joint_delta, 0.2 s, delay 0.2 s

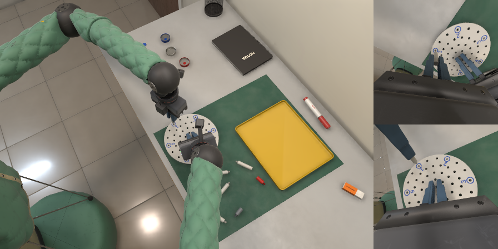R joints -64 131 54 110 136 -32 -50, 767 -129 25, 13 70 -71, 98 -18 -1, 7. L joints 88 24 -78 100 91 -99 98, 739 -50 71, -1 -3 -100, 37 -93 2, 11. Torso joints 505. Camera 597 -501 934, 18 41 -89, 87 -49 -6

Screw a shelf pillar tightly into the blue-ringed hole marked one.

R501500500500500500501501 L502494489498491491519490
